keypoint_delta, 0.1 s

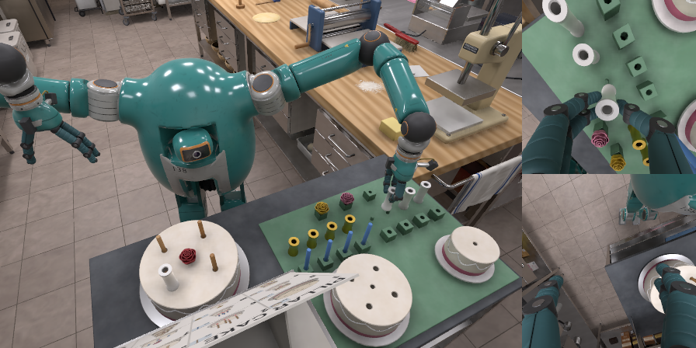R -490 489 558, 0 100 0, 100 0 8, 126, tips 0 -75 146, 12 74 147, -12 74 147. L 358 682 591, 1 100 1, -14 1 -99, 17, tips 0 17 146, 12 -18 147, -12 -15 147. Base. Camera 786, -2 71 71, 100 2 0

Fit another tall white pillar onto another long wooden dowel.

R500500500 L463476488501499515499499485t500490496i500509497m500507497
